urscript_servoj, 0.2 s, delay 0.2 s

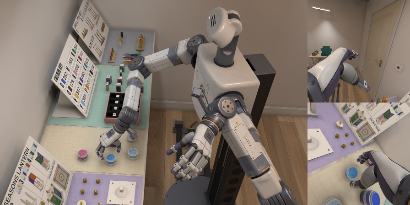R joints 52 27 -82 102 22 -69 66, 522 -21 867, 0 0 -100, 97 25 0, 69, tips 15 5 124, 24 89 126, 6 88 126, -10 40 66, -22 39 59. L joints -33 85 87 143 46 -109 104, 374 466 1402, 81 18 -56, -10 -90 -43, 96, tips 15 12 123, 21 -106 124, 4 -106 125, -13 -107 122, -28 -104 102. Torso joints 777. Base. Camera 575 1041 2192, -17 -71 -69, -98 20 3
servoj([0.9159, 0.4761, -1.4383, 1.7826, 0.3829, -1.2077, 1.1554]) # right
rq_move(73) # right
set_thumb([0.015, 0.005, 0.124]) # right
set_index([0.024, 0.089, 0.126]) # right
set_middle([0.006, 0.088, 0.126]) # right
set_ring([-0.010, 0.040, 0.066]) # right
set_little([-0.022, 0.039, 0.059]) # right
servoj([-0.5739, 1.4763, 1.5272, 2.4929, 0.8072, -1.9077, 1.8227]) # left
rq_move(0) # left
set_thumb([0.015, 0.012, 0.123]) # left
set_index([0.021, -0.106, 0.124]) # left
set_middle([0.004, -0.106, 0.125]) # left
set_ring([-0.013, -0.107, 0.122]) # left
set_little([-0.028, -0.104, 0.102]) # left
set_torso([0.777])
set_base([0.000, 0.000, 0.0000])

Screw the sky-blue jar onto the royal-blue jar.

servoj([0.9073, 0.4751, -1.4415, 1.7715, 0.3745, -1.1934, 1.1543]) # right
rq_move(72) # right
set_thumb([0.016, 0.004, 0.124]) # right
set_index([0.023, 0.089, 0.125]) # right
set_middle([0.006, 0.089, 0.125]) # right
set_little([-0.021, 0.039, 0.059]) # right
servoj([-0.5737, 1.4771, 1.5273, 2.4929, 0.8075, -1.9084, 1.8232]) # left
set_base([0.000, 0.000, 0.0001])
